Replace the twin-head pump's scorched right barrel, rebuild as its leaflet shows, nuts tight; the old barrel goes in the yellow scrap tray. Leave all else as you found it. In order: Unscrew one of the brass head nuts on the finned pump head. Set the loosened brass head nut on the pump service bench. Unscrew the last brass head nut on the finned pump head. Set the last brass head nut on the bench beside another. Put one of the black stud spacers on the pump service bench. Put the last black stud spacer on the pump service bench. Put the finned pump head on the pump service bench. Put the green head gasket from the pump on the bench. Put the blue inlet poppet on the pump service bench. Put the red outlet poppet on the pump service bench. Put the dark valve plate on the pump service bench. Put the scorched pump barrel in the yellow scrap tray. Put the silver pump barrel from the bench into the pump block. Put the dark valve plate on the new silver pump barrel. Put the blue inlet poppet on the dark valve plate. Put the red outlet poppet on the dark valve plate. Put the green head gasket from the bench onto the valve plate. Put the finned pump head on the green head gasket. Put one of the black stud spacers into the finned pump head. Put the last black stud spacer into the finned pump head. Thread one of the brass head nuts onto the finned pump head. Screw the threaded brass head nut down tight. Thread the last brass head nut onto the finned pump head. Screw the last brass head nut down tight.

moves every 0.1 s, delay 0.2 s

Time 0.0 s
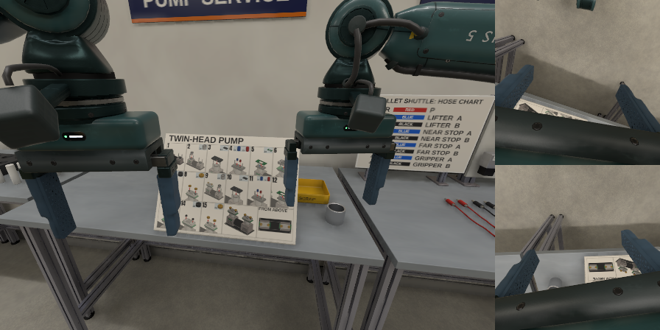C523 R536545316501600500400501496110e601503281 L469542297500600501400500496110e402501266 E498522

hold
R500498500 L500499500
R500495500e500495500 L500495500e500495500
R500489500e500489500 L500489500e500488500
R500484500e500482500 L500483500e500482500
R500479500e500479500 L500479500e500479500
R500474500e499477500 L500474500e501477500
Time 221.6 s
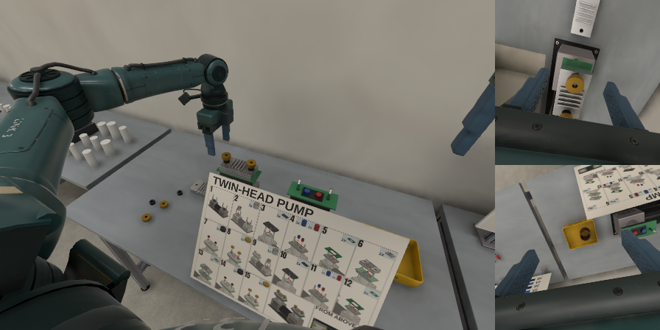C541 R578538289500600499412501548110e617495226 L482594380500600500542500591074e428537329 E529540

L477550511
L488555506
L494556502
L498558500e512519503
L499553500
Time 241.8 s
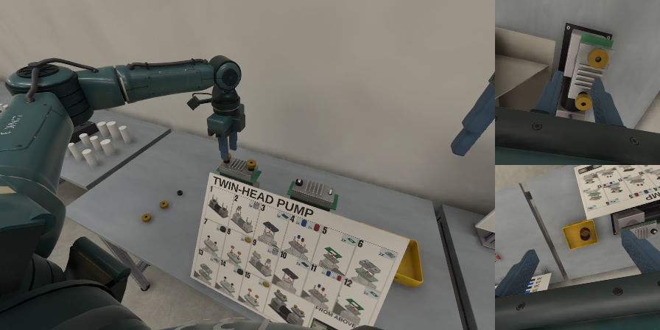C541 R578538289500600499412501548110e617496226 L490591370500600500543500590038e429535330 E529540

L446502518e476500486
L447504518e479502487
L448511517e482505488
L450519517
L456531515
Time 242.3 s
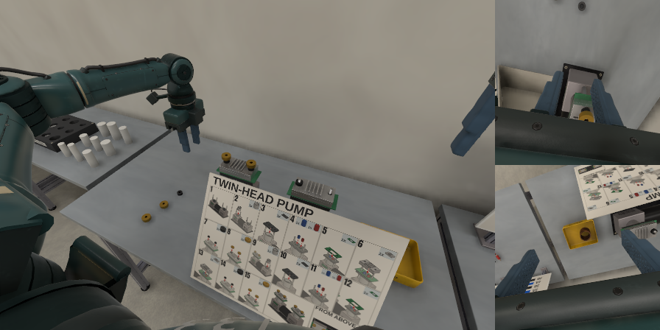C541 R578538289500600499412501548110e617496226 L461593379500600500543500590038e415537322 E529540

L465540511
L475549507
L484553505
L493556502
L498557501e513515509
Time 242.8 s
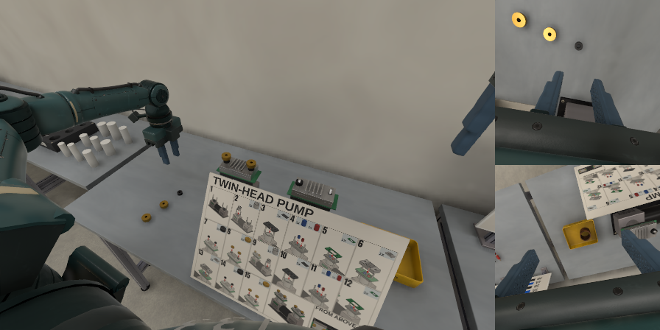C541 R578538289500600499412501548110e617495226 L443612385500600500542500591038e410542319 E529540

L500556500
L499552500
L499540499
L500526499
L501511500
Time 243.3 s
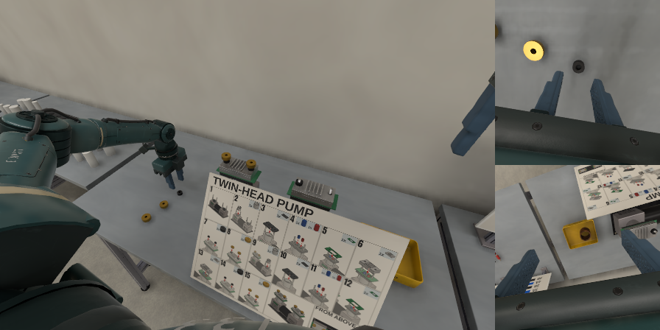C541 R578538289500600499412501548110e617495226 L441641386500600499542500591038e417551323 E529540

L501504500
hold
L500500500
L500501500
L500506501
L500512502
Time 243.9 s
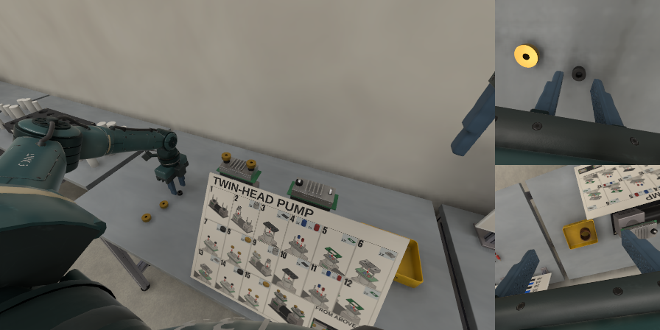C541 R578538289500600499412501548110e617495226 L442646386500600500542500591038e419555324 E529540

L500516502
L500515501
L500510500
hold
hold
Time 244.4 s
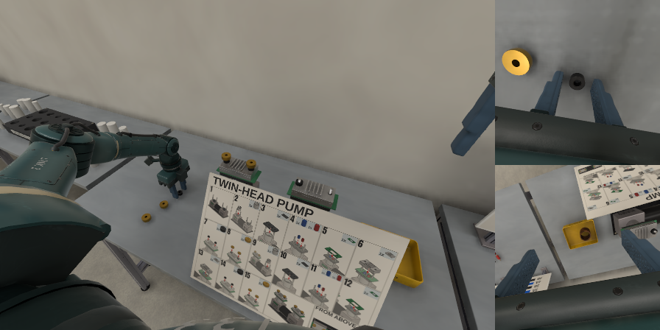C541 R578538289500600499412501548110e617496226 L442652386500600500542500591038e422558325 E529540

hold
hold
L500500500500500500462
hold
hold
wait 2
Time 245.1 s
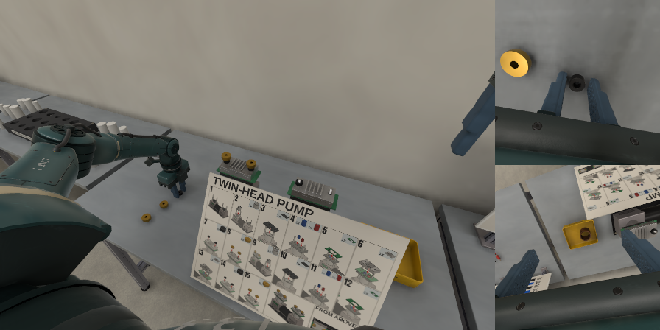C541 R578538289500600499412501548110e617495226 L442652386500600500542500591024e423559325 E529540

hold
L500499500
L500492500
L500483500
L500468500e488481498
L500455500e483475494
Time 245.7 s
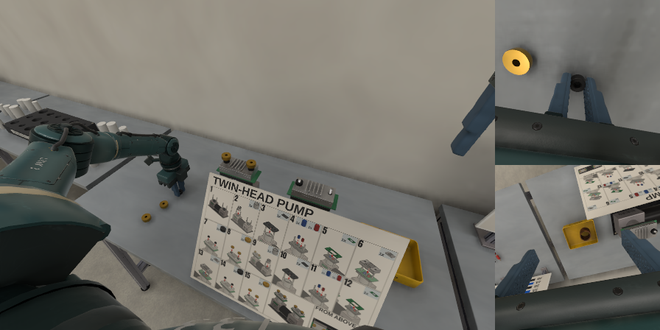C541 R578538289500600499412501548110e617496226 L442650386500600500542500591019e422558325 E529540

L500446500e482476493
L500445500e484478492
L500444501
L501444501
L505445499
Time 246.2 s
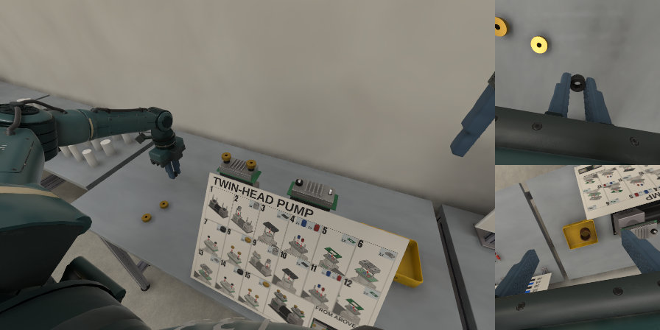C541 R578538289500600499412501548110e617496226 L442626386500600501542499591019e414548322 E529540

L512446497
L521451493
L531458489
L541469486e509489506
L548479483e513490509
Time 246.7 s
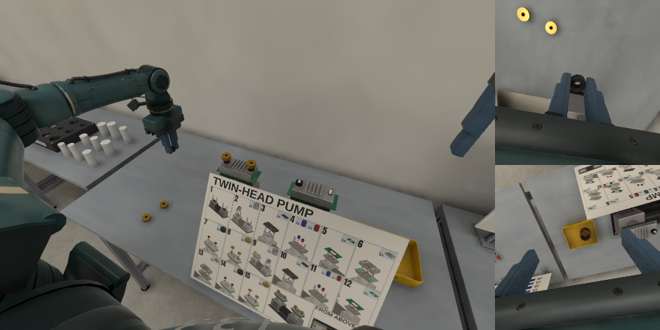C541 R578538289500600499412501548110e617496226 L448598384500600501542499591019e410540319 E529540

L552488482e517491511
L552496481
L553499481
L553500481
L554500481
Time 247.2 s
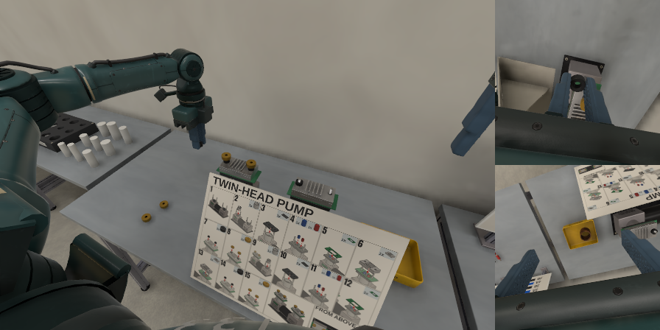C541 R578538289500600499412501548110e617496226 L473590375500600500542500591019e417535324 E529540

L553501481e530496513
L554501480e534496513
L554500480e537496512
L553500480e538496510
L552500481
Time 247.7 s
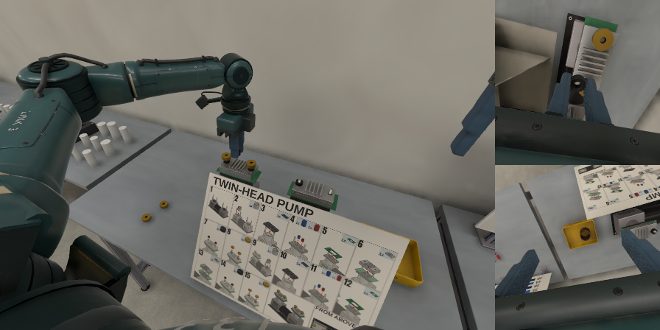C541 R578538289501600499412501548110e617496226 L501590365500600500542500591019e433534331 E529540

L553500481
L553500481
L553500482
L553500481e548498498
L553500481e550498495
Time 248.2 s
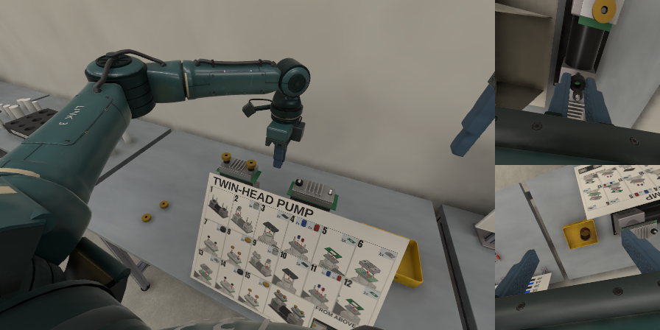C541 R578538289501600499412501548110e617496226 L529590355500600500542500591019e455533335 E529540

L552499481e548497491
L547501483
L540502486
L525506491
L513510495
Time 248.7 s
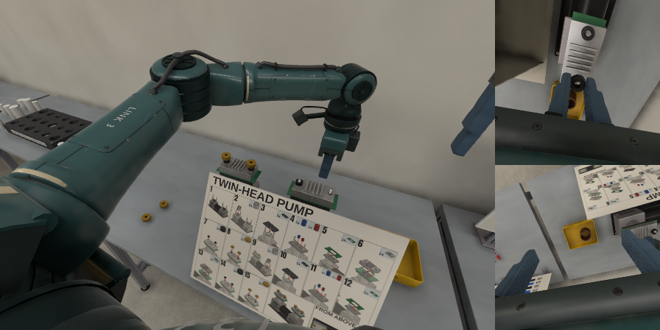C541 R578538289500600499412501548110e617496226 L555590346499600499543501591019e480532332 E529540

hold
L501503500
hold
hold
L499508500
L499516500
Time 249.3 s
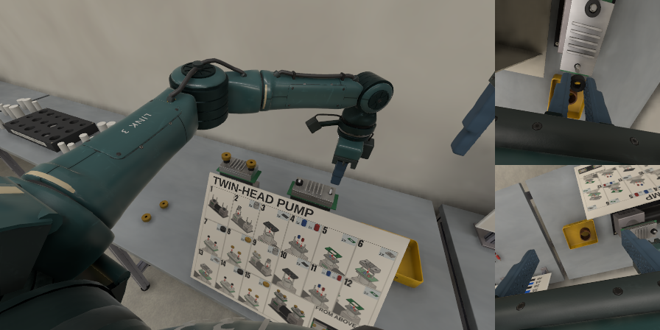C541 R578538289500600499412501548110e617495226 L561592344500600500542500591019e487535329 E529540

L499520500
L500517501
L500516500
L500514500
L500513500
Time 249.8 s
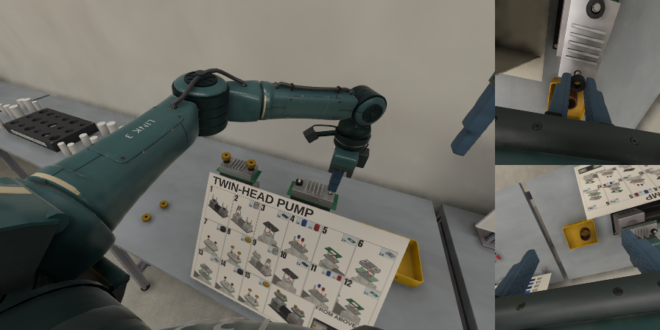C541 R578538289500600499412501548110e617495226 L560600344500600500542501591019e487538330 E529540

L500510500
L500506500
hold
hold
hold
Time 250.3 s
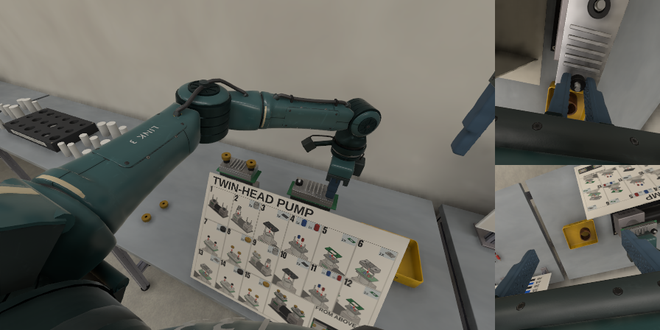C541 R578538289500600499412501548110e617495226 L560605344500600500542500591019e488542330 E529540

L500502500500500500514
hold
hold
hold
L500496500
L500488500e500491500
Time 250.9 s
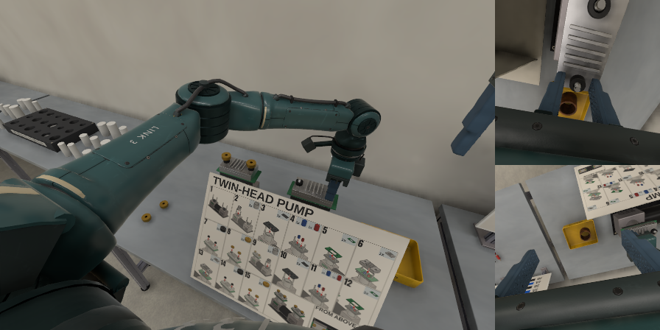C541 R578538289500600499412501548110e617495226 L560605344500600500542500591033e488542330 E529540

L497477501e495483501
L492468502
L481470504500500500514
L468479507
L455491510
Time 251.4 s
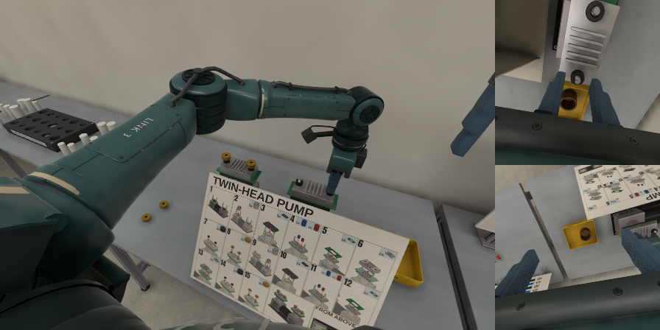C541 R578538289500600499412501548110e617496226 L559597344500600500542500591033e486536330 E529540

L448497511
L445499512e446496506
L444500512
L443500512
L443501511
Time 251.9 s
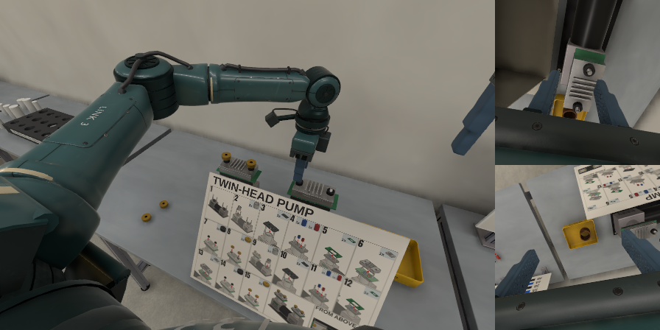C541 R578538289500600499412501548110e617495226 L536591349501600500543499591047e463533335 E529540

L444500512
L443500512e451500488
L444500512
L444500512
L443500512
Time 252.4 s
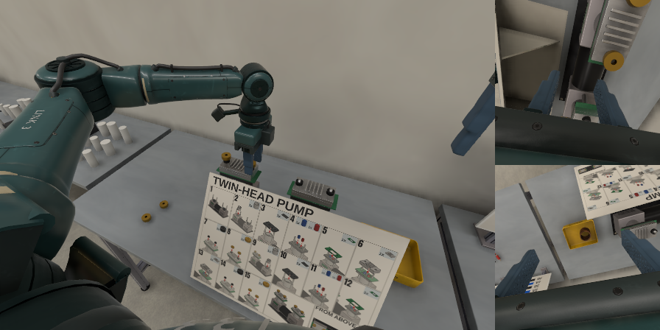C541 R578538289500600499412501548110e617496226 L506592355501600501543499590047e435534332 E529540

L443500512
L444500512
L444500512
L444500512
L444501512
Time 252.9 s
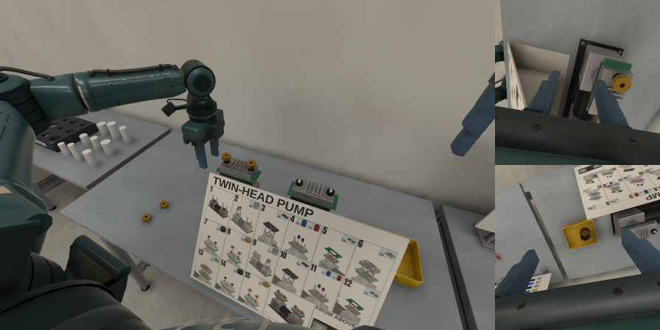C541 R578538289500600499412501548110e617496226 L477592361501600500543499590047e413537321 E529540

L445506512
L445513511
L450523510
L456533509
L467543507
